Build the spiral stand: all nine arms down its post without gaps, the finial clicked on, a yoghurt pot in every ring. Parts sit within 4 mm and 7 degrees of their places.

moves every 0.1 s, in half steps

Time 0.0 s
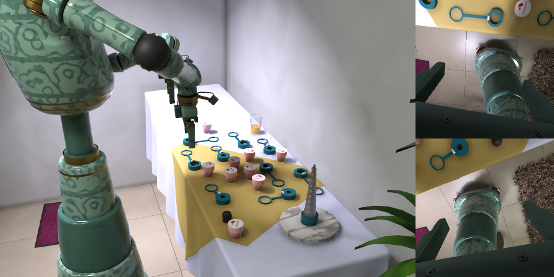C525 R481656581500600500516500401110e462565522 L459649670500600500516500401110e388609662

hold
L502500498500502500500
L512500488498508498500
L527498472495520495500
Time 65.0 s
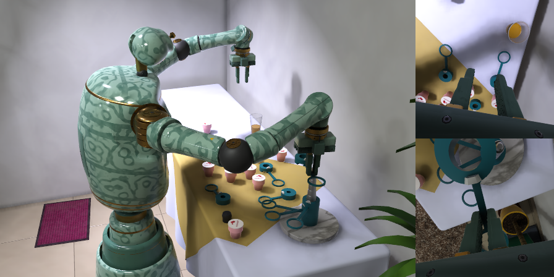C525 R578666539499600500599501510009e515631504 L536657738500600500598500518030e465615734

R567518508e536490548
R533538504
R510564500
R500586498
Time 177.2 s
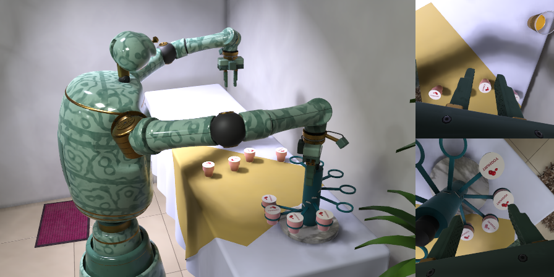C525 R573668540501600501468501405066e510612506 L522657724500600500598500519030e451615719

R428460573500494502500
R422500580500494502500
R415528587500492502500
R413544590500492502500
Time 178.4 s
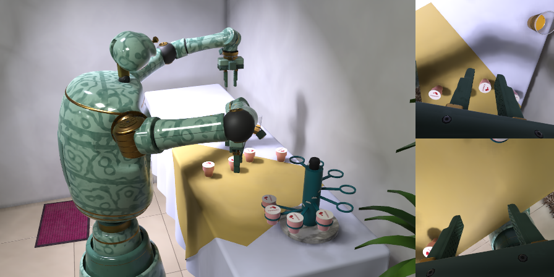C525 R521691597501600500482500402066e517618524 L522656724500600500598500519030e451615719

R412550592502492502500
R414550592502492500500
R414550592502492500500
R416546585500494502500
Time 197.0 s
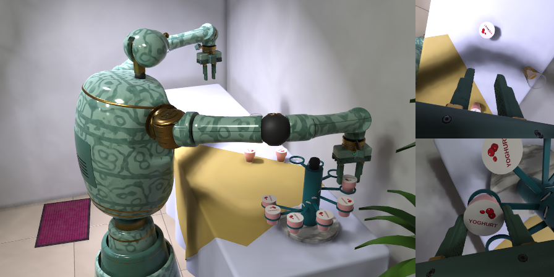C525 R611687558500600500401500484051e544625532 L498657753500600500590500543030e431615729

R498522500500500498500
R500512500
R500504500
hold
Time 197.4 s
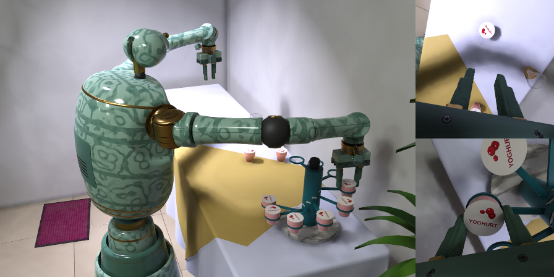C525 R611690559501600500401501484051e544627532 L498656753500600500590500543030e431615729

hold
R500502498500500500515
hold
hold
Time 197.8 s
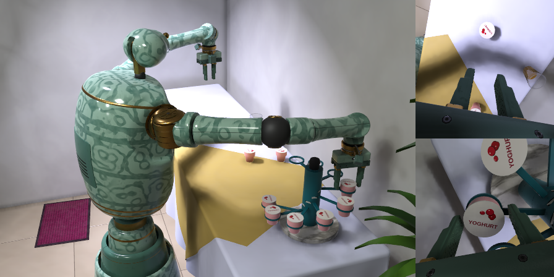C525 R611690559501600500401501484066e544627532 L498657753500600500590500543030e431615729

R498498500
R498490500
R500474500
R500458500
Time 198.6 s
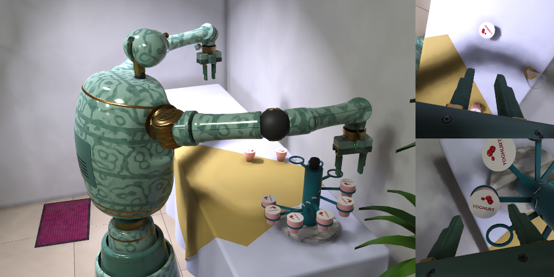C525 R611677559501600500401501484066e543620532 L498656753500600500590500543030e431615729

R500486500
hold
hold
R498498500
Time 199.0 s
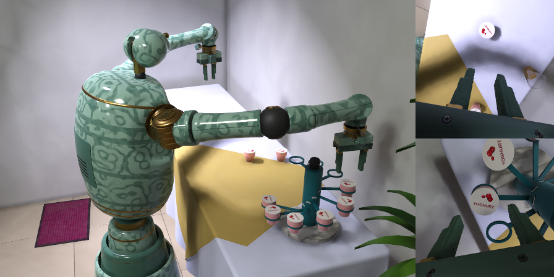C525 R611675559501600500401501484066e543620532 L498657753500600500590500543030e431615729

B501503502
B503513510
B505527520
B507540529
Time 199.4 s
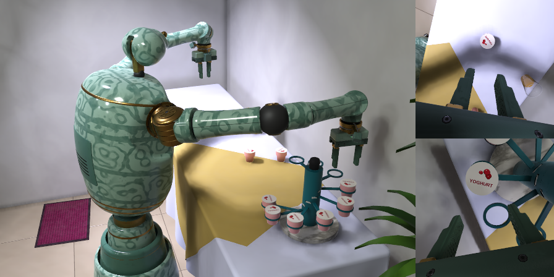C525 R610676573501600500402501480066e543620541 L490656762500600500588500547030e425615735

B509550536
B510557542
B511560544
B511560543
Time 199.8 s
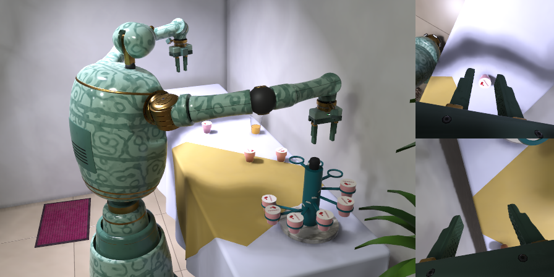C525 R601675620501600500405501468066e539620578 L459657793500600500582500558030e400615756

B510555540
B508547535
B506536527
B504523516
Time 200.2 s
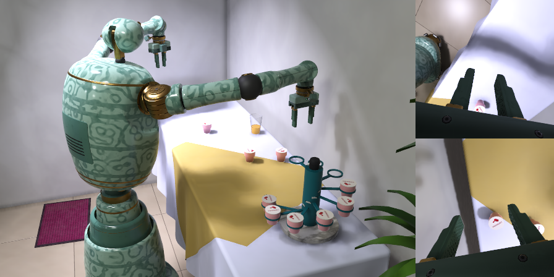C525 R590675655501600499409501460066e533619610 L432657814501600499576500565030e375615773

B502510507
hold
hold
hold
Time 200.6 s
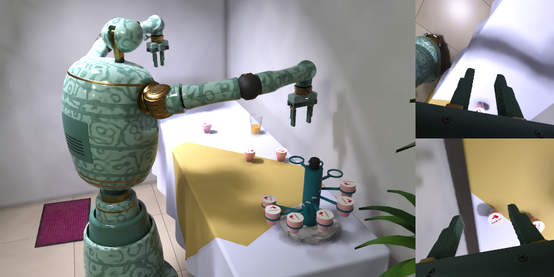C525 R590675656501600500409501459066e532620613 L432656814500600500576500565030e372615775

hold
R498498500
hold
hold
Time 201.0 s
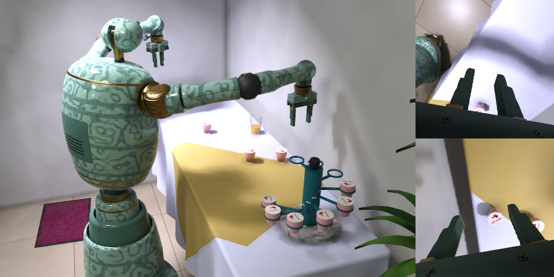C525 R590675656501600500409501459066e532620613 L431656814500600500576500565030e372615775

hold
R498500500
R495510507500498500500
R489524516500494500500
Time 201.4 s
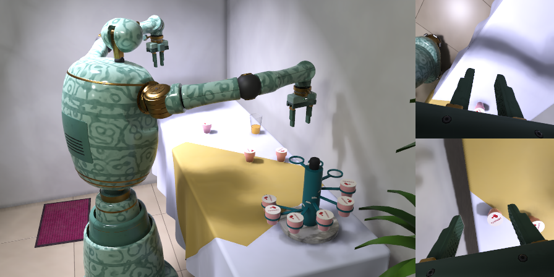C525 R590677658501600500409501458066e532620613 L431656814500600500576500565030e372615774

R480546534500488500500
R471566550500484502500
R463584564500480502500
R462592568500480500500
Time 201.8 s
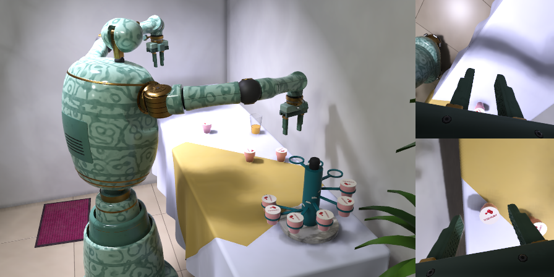C525 R583692669500600499415500447066e532626618 L431657815500600500576500565030e372615775

R463590564502480500500
R468576555502482500500
R475556539502488500500
R484534525500492500500
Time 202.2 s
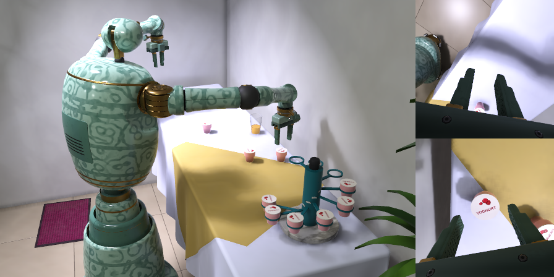C525 R577707680500600500421500438066e532634626 L431657815500600500576500565030e372615774

R494514511
hold
hold
hold
R496516501
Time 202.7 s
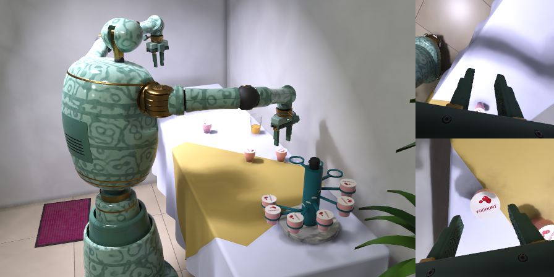C525 R577708681500600500422500437066e531635628 L431656814500600500576500565030e372615774

R494534503502500500500
R496550503
R498556500502500500497
R498544500
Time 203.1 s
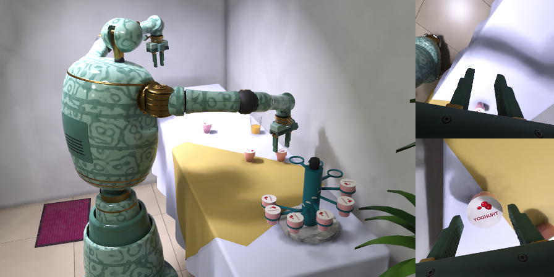C525 R576718681500600500422500437064e531641629 L431657815500600500576500565030e372615775

R498524500
R498508500500500500497
hold
R500498498500500500497
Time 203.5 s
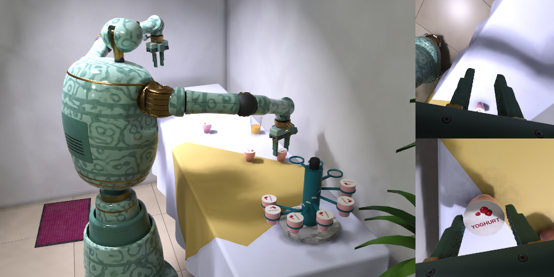C525 R576721681500600501422500437060e530643630 L431656815500600500576500565030e372615774

hold
R500498498500500498497
hold
R500498500500500500497
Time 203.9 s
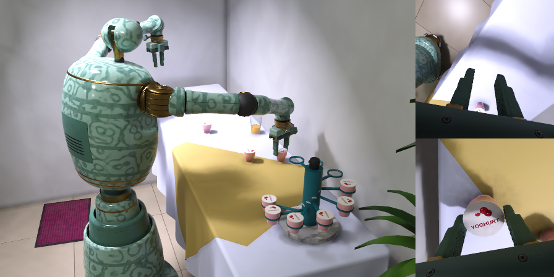C525 R576721681501600500422501437054e530643630 L431657815500600500576500565030e372615774

hold
R500500500500500500497
R500496498
R501484496
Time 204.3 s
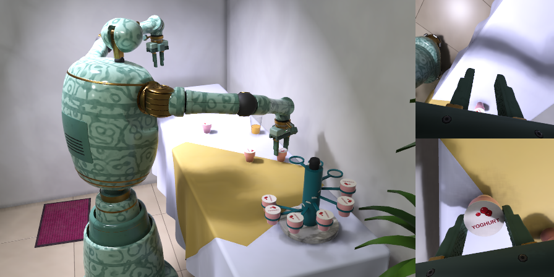C525 R576721681500600500422500437051e530643630 L431657815500600500576500565030e372615774

R503466493500498500500
R507438484500494500500
R511412473500490500500
R519392462500486500500
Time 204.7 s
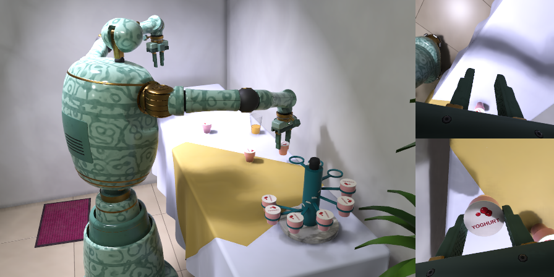C525 R578709678501600500425501434050e532636625 L431657815500600500576500565030e372615774

R524382453500482500500
R525378448500482500500
R524380446500482500500
R523390451500482502500
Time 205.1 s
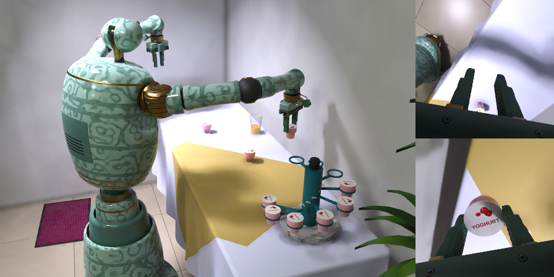C525 R583684668501600501434501425050e532623616 L431657815500600500576500565030e372615774

R520404457498484502500
R514428469498488500500
R510454480
R504478489500496500500
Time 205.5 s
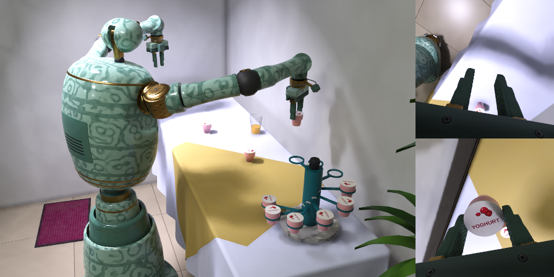C525 R586669661500600501441501419050e531616614 L431657815500600500576500565030e372615774

R501492496500498500500
hold
hold
hold
hold
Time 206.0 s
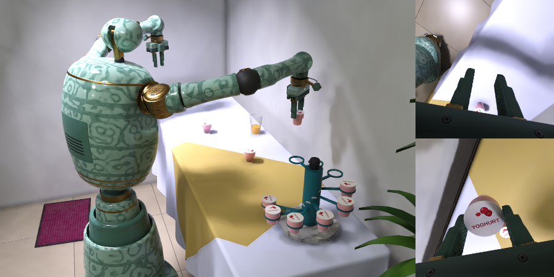C525 R587668661500600501442501419050e531616614 L431656815500600500576500565030e372615774

B500497497
B498489490
B496477479
B494466469
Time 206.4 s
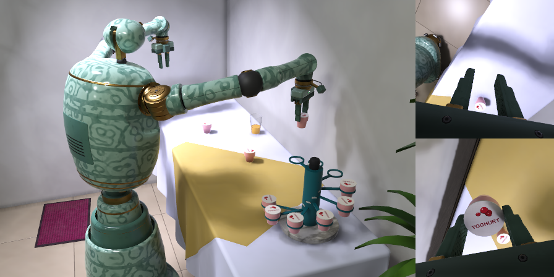C525 R591668648500600500438501421050e533616606 L442657808501600499578500562030e379615771

B492457460
B490452455
B490450454
B490452456
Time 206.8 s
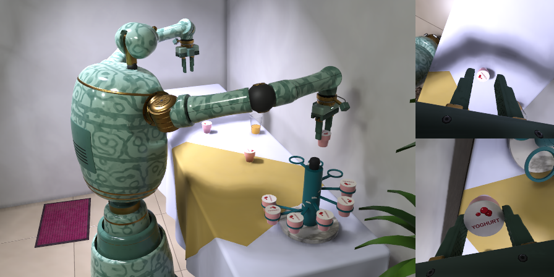C525 R602668604500600501428501430050e538616572 L475656783500600500586500551030e407615756

B492457461
B494465468
B496475477
B497488488
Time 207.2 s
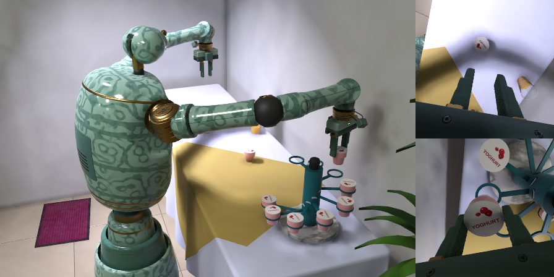C525 R606668575500600501423501437050e540616546 L495656764500600500590500544030e427615741

hold
hold
hold
hold
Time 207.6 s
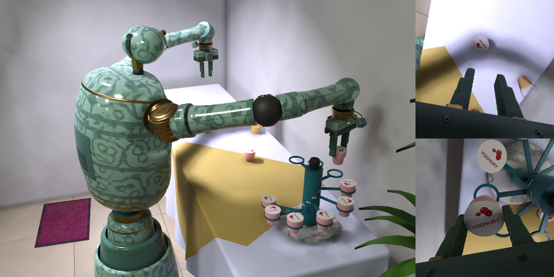C525 R605668576500600501423501437050e539616545 L495657764500600500590500544030e427615741

hold
hold
hold
hold
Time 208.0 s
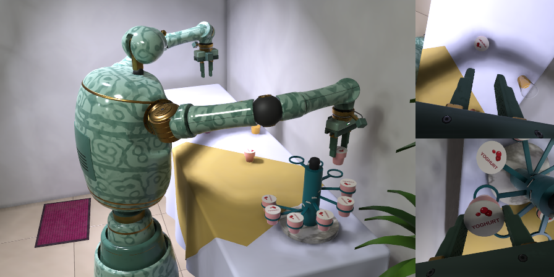C525 R605668575500600501423501437050e539616545 L495657764500600500590500544030e427615741

hold
R496508501
R493520503
R491534504
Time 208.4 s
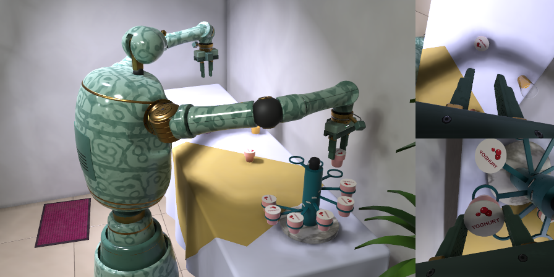C525 R605671576500600501423501437050e539617544 L495657764500600500590500544030e427615741

R493542503
R494546501
R496544501500500500500
R496538503
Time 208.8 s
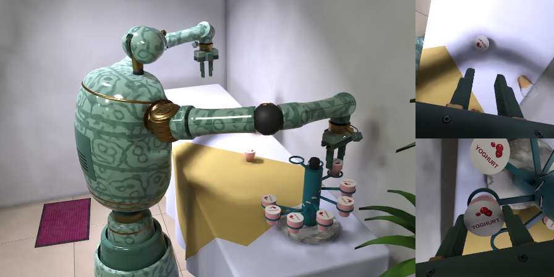C525 R604681576500600500423501437050e540621542 L495656764500600500590500544030e427615741

R496532503
R498522500
R500512500
hold
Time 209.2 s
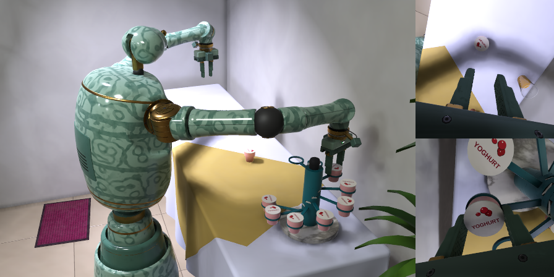C525 R604685577500600500422500437050e540623542 L495656764500600500590500544030e427615741

R498500500
hold
hold
R500500498500500500516
hold
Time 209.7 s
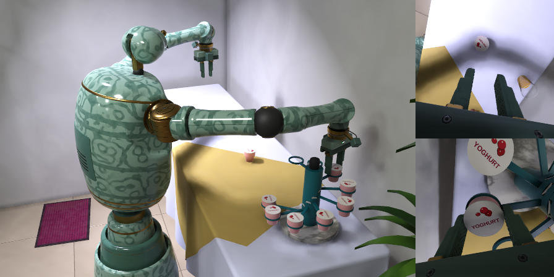C525 R604685577500600500423500437066e540623542 L495657764500600500590500544030e427615741

hold
hold
R498496500
R498486500
R497474505
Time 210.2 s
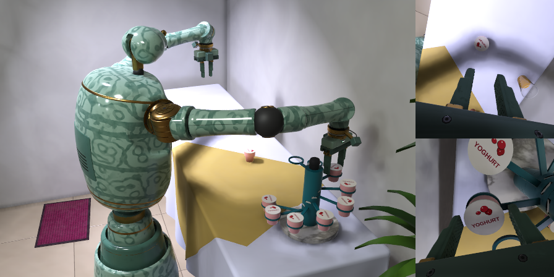C525 R603684577500600500423501437066e540623542 L495657764500600500590500544030e427615741

R489466516500498500500
R478462533500494500500
R464462558500492500500
R454470578500490500500
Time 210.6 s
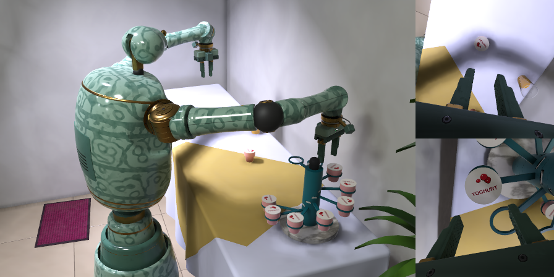C525 R598676586501600500425501433066e540619542 L495656764500600500590500544030e427615741

R443490594500486500500
R435508606500484500500
R431522609500484502500
R431532611500484502500
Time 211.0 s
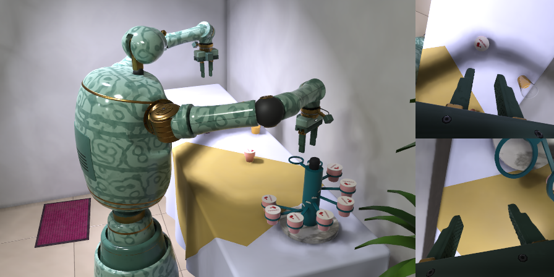C525 R585679609500600500434500425066e541618549 L495657764500600500590500544030e427615741

R433538608500484500500
R435542606502486500500
R435542608502486502500
R435544608500484502500
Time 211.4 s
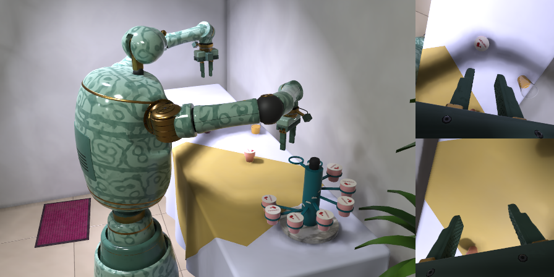C525 R571688632500600500442500418066e543622564 L495656764500600500590500544030e427615741

R435544608500484500500
R435544606502484500500
R435542606502484500500
R435542606502484500500
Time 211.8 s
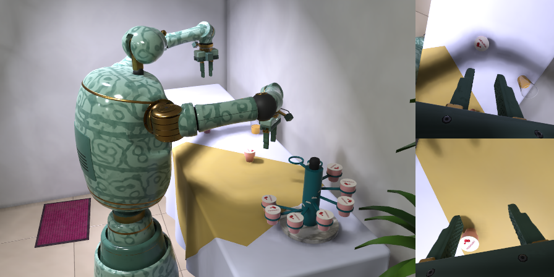C525 R558697655500600499452499412066e541627584 L495656764500600500590500544030e427615741

R435542606502486500500
R438542603502486500500
R446536590502486500500
R457528573502490500500
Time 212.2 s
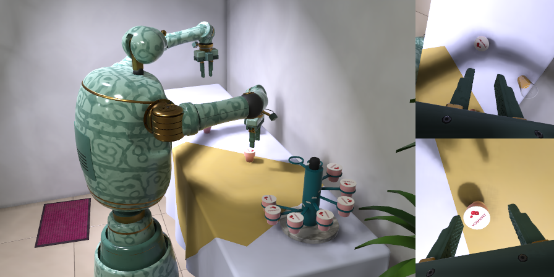C525 R545706676500600500462500408066e533634605 L495657764500600500590500544030e427615741

R469520553502492500500
R482512532
R492506514
hold
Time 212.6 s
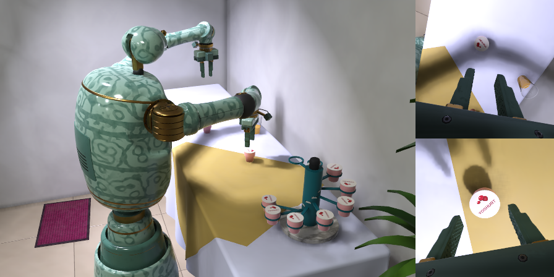C525 R542708682500600500464500407066e527637613 L495657764500600500590500544030e427615741

R500498500
hold
R500500500
R498516500
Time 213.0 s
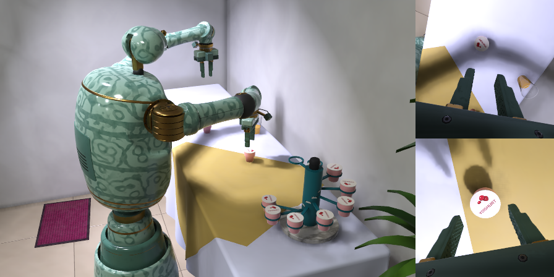C525 R542708682500600500464500407066e527637613 L495657764500600500590500544030e427615741

R498532498
R498548498
R498554500500500498497
R498544500
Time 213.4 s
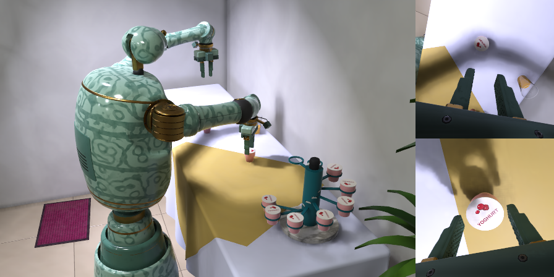C525 R541719682500600500464500407063e525643614 L495657764500600500590500544030e427615741

R498524498500500500497
R500510498
R500502498500500500497
hold
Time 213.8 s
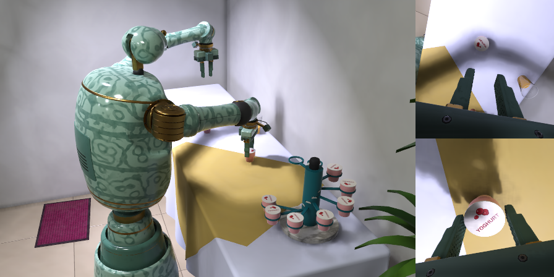C525 R541721682500600500464500407057e524645615 L495656764500600500590500544030e427615741

R500498500500500500497
hold
R500500500500500500497
hold
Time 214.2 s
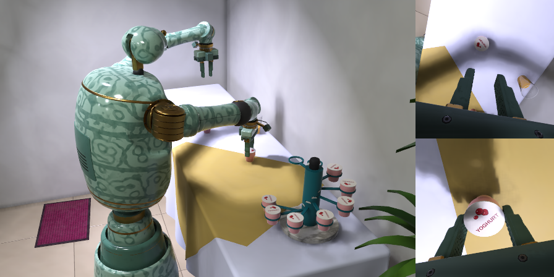C525 R542721682500600500464500407052e524645615 L495657764500600500590500544030e427615741

R498498498500500500497
hold
hold
R503488495
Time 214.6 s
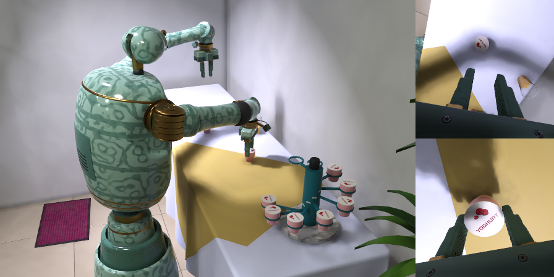C525 R541721682500600500464500407050e524645615 L495657764500600500590500544030e427615741

R506474489
R511458473
R520446455
R534436432
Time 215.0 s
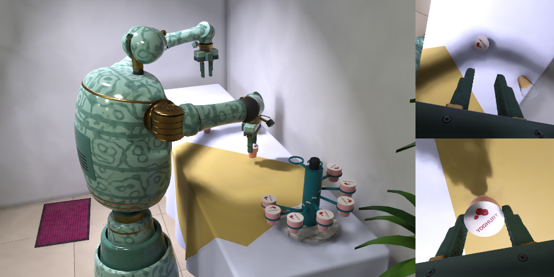C525 R545712675500600500464500407050e530639608 L495657764500600500590500544030e427615741

R545432414500500500500
R548434401
R551436395
R553438392
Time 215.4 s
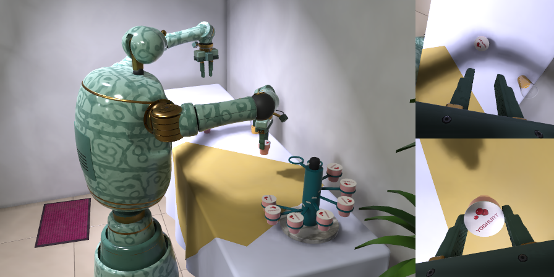C525 R555698654501600501464501407050e540629587 L495657764500600500590500544030e427615741

R555438392
R554438390
R554438390
R554440390498498500500
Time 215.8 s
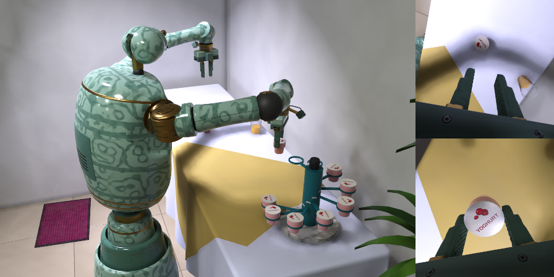C525 R567685631500600501464501407050e543620566 L495657764500600500590500544030e427615741

R555440392
R555440392
R556442390
R556448390
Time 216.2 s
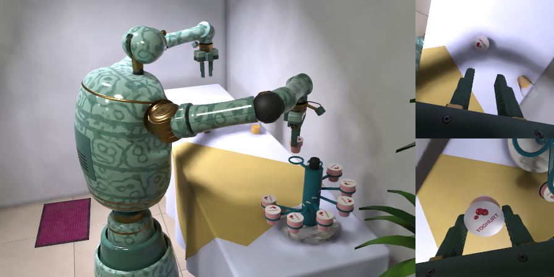C525 R578673608500600501465501406050e540614549 L495657764500600500590500544030e427615741

R554456390
R548468401
R541478417
R530490441
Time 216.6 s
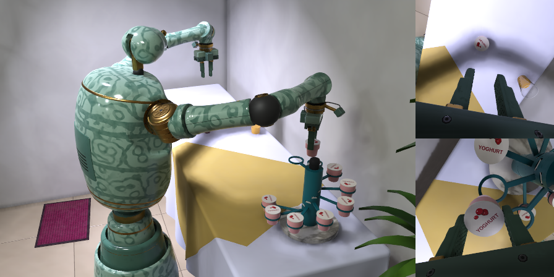C525 R587667589500600501465501406050e537612538 L495656764500600500590500544030e427615741

R519496462
R510498480
hold
hold
hold
